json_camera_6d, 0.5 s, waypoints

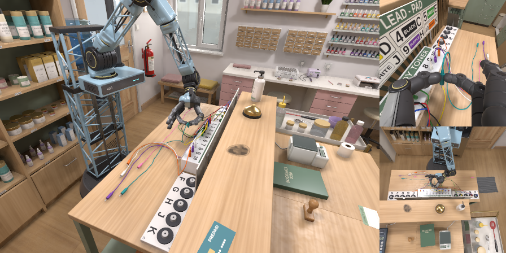R -8 -10 1008, -6 92 -40, -100 -6 1, 4, tips 0 -15 158, 30 95 176, 0 12 160, -30 95 176. Camera 682, 4 -85 -52
{"arm": {"position": [-0.008, -0.010, 1.008], "rotation": [0.011, -0.397, -0.918, -0.998, -0.058, 0.013], "gripper": 0.004, "thumb": [0.000, -0.015, 0.158], "index": [0.030, 0.095, 0.176], "middle": [0.000, 0.012, 0.160], "ring": [-0.030, 0.095, 0.176]}}

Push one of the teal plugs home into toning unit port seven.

{"arm": {"position": [0.033, 0.042, 0.977], "rotation": [0.065, -0.591, -0.804, -0.996, 0.007, -0.086], "gripper": 0.000, "thumb": [0.000, -0.007, 0.154], "index": [0.030, 0.094, 0.176], "middle": [0.000, -0.001, 0.153], "ring": [-0.030, 0.095, 0.177]}}
